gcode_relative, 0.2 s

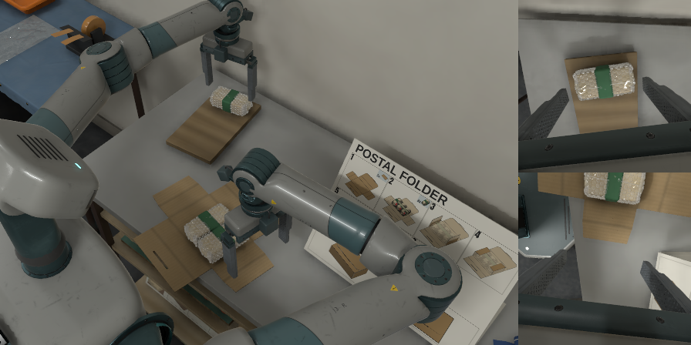R 433 -23 123, 0 0 -100, 100 -8 0, 128. L 770 452 89, 0 0 -100, 30 -95 0, 128. Base. Camera -34 -535 1167, 45 49 -75, 73 -69 -1

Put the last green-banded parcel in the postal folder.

T2 G91 G1 X0.6 Y0.2 Z-20.1
